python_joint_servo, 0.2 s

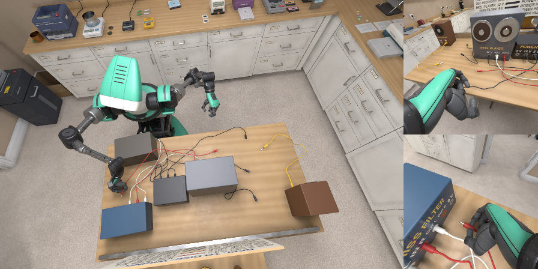R joints 132 24 -101 87 80 -96 155, 648 -80 52, 40 30 -87, 10 -95 -28, 0, tips 18 35 106, 19 56 108, 6 45 62, -10 44 56, -23 42 51. L joints 126 147 -56 131 117 -86 34, 252 453 145, 27 -39 -88, -82 -57 0, 17, tips 17 -24 107, 17 -69 108, 6 -43 74, -10 -40 66, -22 -39 60. Torso joints 101. Base. Camera 845 411 1110, -43 0 -90, 10 99 -5
right.servo_j([2.296, 0.414, -1.765, 1.518, 1.404, -1.674, 2.709])
right.gripper.move(0.000)
right.move_thumb(0.018, 0.035, 0.106)
right.move_index(0.019, 0.056, 0.108)
right.move_middle(0.006, 0.045, 0.062)
right.move_ring(-0.010, 0.044, 0.056)
right.move_little(-0.023, 0.042, 0.051)
left.servo_j([2.193, 2.566, -0.980, 2.288, 2.048, -1.503, 0.593])
left.gripper.move(0.017)
left.move_thumb(0.017, -0.024, 0.107)
left.move_index(0.017, -0.069, 0.108)
left.move_middle(0.006, -0.043, 0.074)
left.move_ring(-0.010, -0.040, 0.066)
left.move_little(-0.022, -0.039, 0.060)
torso.move(0.101)
base.move(0.000, 0.000, 0.000)

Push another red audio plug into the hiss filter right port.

right.servo_j([2.261, 0.394, -1.775, 1.447, 1.401, -1.656, 2.699])
right.move_thumb(0.019, 0.047, 0.099)
right.move_index(0.021, 0.045, 0.100)
right.move_little(-0.022, 0.042, 0.051)
left.servo_j([2.194, 2.565, -0.972, 2.283, 2.054, -1.509, 0.593])
left.move_index(0.017, -0.069, 0.107)
left.move_ring(-0.010, -0.040, 0.065)
torso.move(0.100)
